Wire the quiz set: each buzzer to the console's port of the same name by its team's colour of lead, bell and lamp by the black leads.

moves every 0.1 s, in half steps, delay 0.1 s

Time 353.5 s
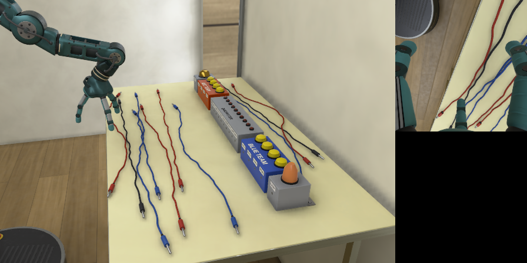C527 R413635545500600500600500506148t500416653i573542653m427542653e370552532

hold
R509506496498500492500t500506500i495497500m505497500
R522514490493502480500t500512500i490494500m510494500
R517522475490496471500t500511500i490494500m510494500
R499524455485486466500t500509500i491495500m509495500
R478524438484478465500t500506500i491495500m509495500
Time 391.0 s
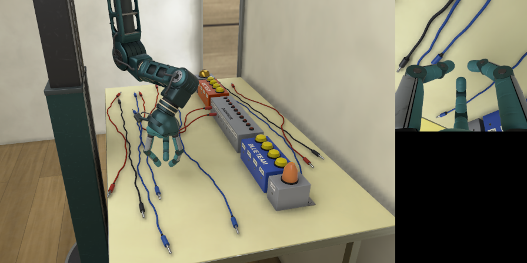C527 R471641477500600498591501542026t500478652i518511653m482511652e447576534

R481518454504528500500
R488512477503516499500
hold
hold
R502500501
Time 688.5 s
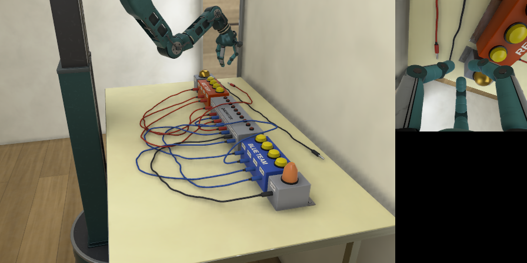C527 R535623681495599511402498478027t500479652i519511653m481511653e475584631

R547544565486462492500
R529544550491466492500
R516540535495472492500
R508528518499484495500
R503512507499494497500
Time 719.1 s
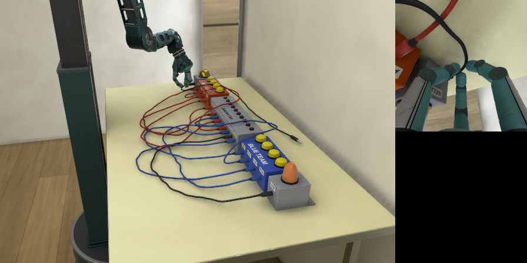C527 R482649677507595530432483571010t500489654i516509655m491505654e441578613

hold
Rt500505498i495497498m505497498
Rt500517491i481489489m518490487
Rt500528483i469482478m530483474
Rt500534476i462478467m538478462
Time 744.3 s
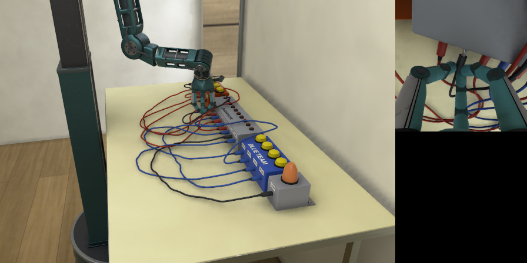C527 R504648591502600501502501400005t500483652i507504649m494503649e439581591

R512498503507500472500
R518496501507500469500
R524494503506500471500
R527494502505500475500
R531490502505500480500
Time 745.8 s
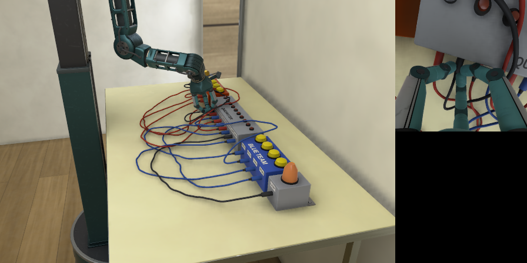C527 R509648592527596507503506400005t500482652i507504649m494503650e433581593

R505500503500500496500
R505500503
R505500503
hold
hold
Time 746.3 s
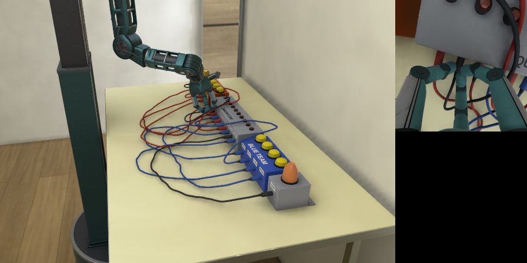C527 R508648592528596507503506400005t500482652i507504649m495503649e432581593

R502498501t500527484i477487480m525486478
R500498500500500500500t500511493i494496493m507496493
R498500499t500491499i515509502m484509502
R496498500t500483500i523513503m475514503
R489494498t500482501i523514505m472516504
R489486496t500489501i520512503m481511502
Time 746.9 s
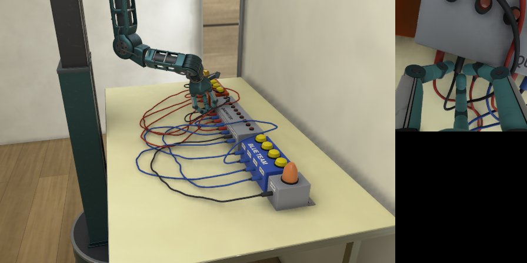C527 R507648592528596507503506400030t500473651i517510650m480512651e431581594

R481472496t500490502i517510503m494504501
R473456495500504500500t500493501i513508501
R460434493500510500500t500499500i504502500m502499500
R451418489500514500500t500502500i497498500
R449406488500518500500t500503500i494497500
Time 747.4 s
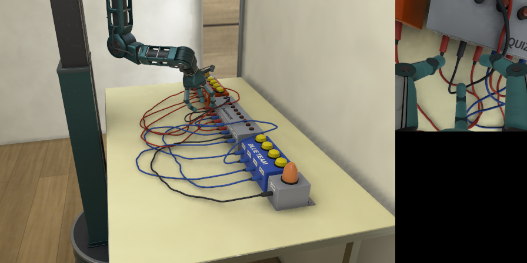C527 R500636590529596506498506400060t500462653i536521652m469518652e422580598

R452404490501520503500
R462414494501522503500
R473430495499522502500
R480446498500520500500
R486460496500518500500
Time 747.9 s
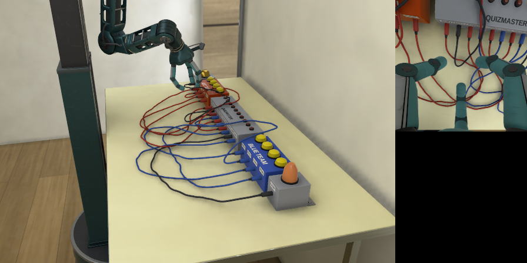C527 R490614588529596500480506402054t500465653i531518653m469518652e415578604

R492478498500512500500
hold
R500498500
hold
hold
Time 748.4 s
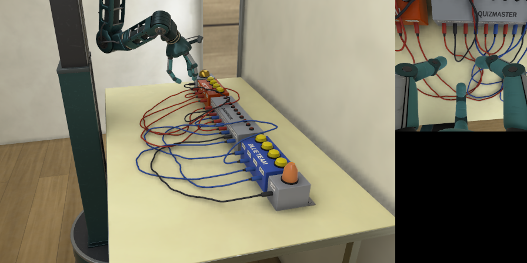C527 R488610588529596498473506404054t500465653i531518653m469518652e414578605

hold
hold
hold
hold
hold
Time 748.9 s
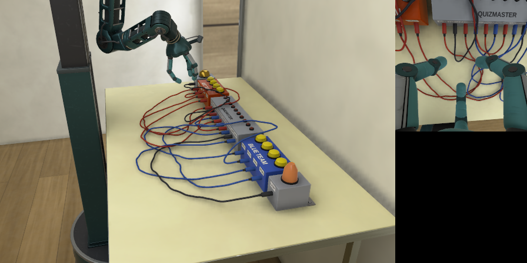C527 R488610588529596498473506404054t500465653i531518653m469518652e414578605

hold
hold
hold
hold
hold
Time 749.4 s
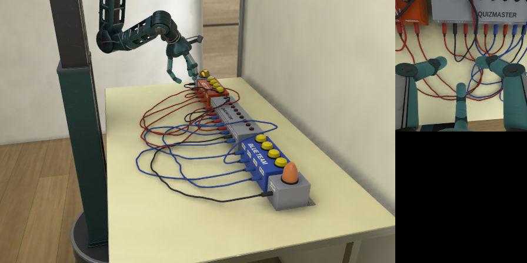C527 R489610588529596498473506404054t500465653i531518653m469518652e414578605

done
